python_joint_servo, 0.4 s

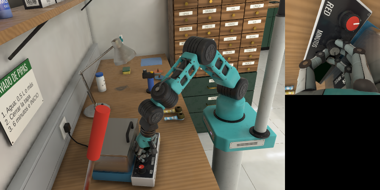R joints -38 41 89 12 42 10, 497 306 78, 19 -5 -98, 93 34 16, 16, tips 0 -12 119, 19 13 123, 0 19 124, -19 -7 117. Camera 468 985 740, 1 -88 -48, -100 4 -9
arm.servo_j([-0.661, 0.715, 1.551, 0.212, 0.741, 0.170])
arm.gripper.move(0.016)
arm.move_thumb(0.000, -0.012, 0.119)
arm.move_index(0.019, 0.013, 0.123)
arm.move_middle(0.000, 0.019, 0.124)
arm.move_ring(-0.019, -0.007, 0.117)

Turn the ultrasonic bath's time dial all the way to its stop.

arm.servo_j([-0.669, 0.713, 1.559, 0.221, 0.723, 0.305])
arm.gripper.move(0.002)
arm.move_thumb(0.000, 0.008, 0.109)
arm.move_index(0.019, -0.006, 0.115)
arm.move_middle(0.000, -0.006, 0.113)
arm.move_ring(-0.019, -0.008, 0.116)
